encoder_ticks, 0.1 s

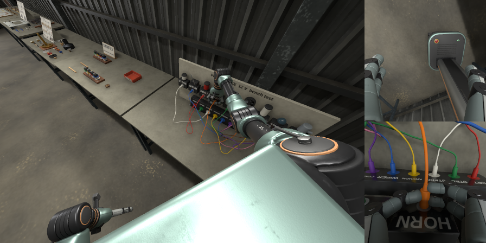R joints 41 29 51 20 -94 -51, 581 -506 176, 3 -4 -100, 83 55 0, 6, tips 0 -13 129, 12 10 131, -12 10 131. L joints -33 7 139 7 -105 91, 231 250 131, 0 -2 -100, -9 -100 2, 126, tips 0 75 145, 12 -74 147, -12 -74 147. Torso joints 906. Base. Head -26 53. Camera 116 -28 799, 54 -26 -80, -44 -90 0
2516,2379,2634,2277,979,1465,6,0,-13,129,12,10,131,-12,10,131,1671,2130,3624,2128,851,3081,126,0,75,145,12,-74,147,-12,-74,147,906,0,0,2048,1754,2655

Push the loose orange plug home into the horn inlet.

2512,2381,2643,2276,980,1469,0,0,11,110,12,-11,117,-12,-11,117,1672,2122,3624,2121,849,3075,126,0,75,145,12,-74,147,-12,-74,147,906,0,0,2048,1754,2655
